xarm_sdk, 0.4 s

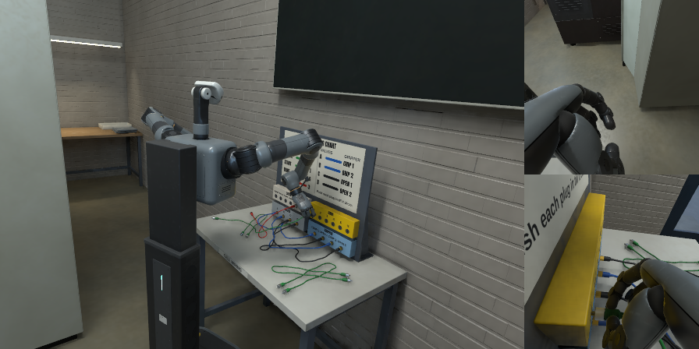R 538 -310 147, 42 -16 -89, -62 -77 -15, 0, tips 15 33 108, 25 55 109, 6 45 63, -14 43 56. L 373 417 223, 23 44 -87, 97 -4 24, 8, tips 17 -29 107, 25 -64 108, 6 -43 74, -13 -40 67. Base. Camera -934 -930 807, 81 51 -27, 55 -84 6
right.set_servo_cartesian([538.2, -309.7, 147.4, -170.6, -25.0, -42.6])
right.set_gripper_position(0)
right.move_thumb(14.9, 33.3, 108.4)
right.move_index(24.6, 54.6, 109.5)
right.move_middle(5.6, 44.7, 63.3)
right.move_ring(-13.6, 43.2, 56.4)
left.set_servo_cartesian([373.3, 416.7, 223.1, 164.6, -26.2, 94.4])
left.set_gripper_position(67)
left.move_thumb(17.1, -29.3, 107.4)
left.move_index(25.5, -63.5, 108.4)
left.move_middle(5.6, -43.3, 74.5)
left.move_ring(-13.1, -39.9, 66.7)
base.move(0.0, 0.0, 0.0)

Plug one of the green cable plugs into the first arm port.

right.set_servo_cartesian([550.0, -311.5, 150.2, -170.3, -25.6, -42.8])
right.move_thumb(23.9, 52.5, 97.3)
right.move_index(23.6, 34.7, 92.6)
right.move_middle(5.6, 44.7, 63.2)
right.move_ring(-13.5, 43.2, 56.3)
left.set_servo_cartesian([373.2, 416.8, 222.9, 164.4, -26.1, 94.5])
left.set_gripper_position(72)
left.move_thumb(17.0, -29.3, 107.4)
left.move_index(25.6, -63.5, 108.4)
left.move_middle(5.6, -43.3, 74.6)
left.move_ring(-13.0, -39.8, 67.3)
base.move(-0.1, 0.0, 0.0)
